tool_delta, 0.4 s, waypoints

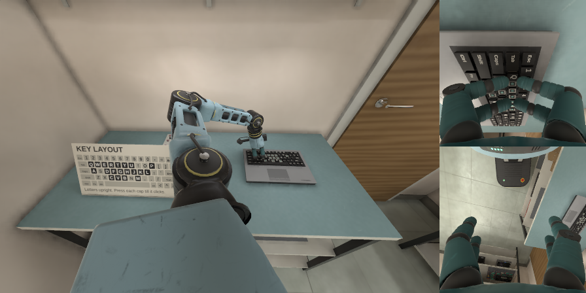R 229 140 -41, 0 100 0, -22 0 98, 112, tips 19 -66 131, 19 66 131, -19 66 131, -19 -66 131. L 203 551 538, 28 96 -1, 4 0 100, 9, tips 19 13 109, 19 -13 109, -19 -9 108, -19 9 108. Base. Head 77 42. Camera 1375, 0 68 74, 100 0 0

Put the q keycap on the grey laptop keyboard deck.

R500500500 L498500495500500500499t500496501i500502501m500502501r500497501 B500500500 E500500
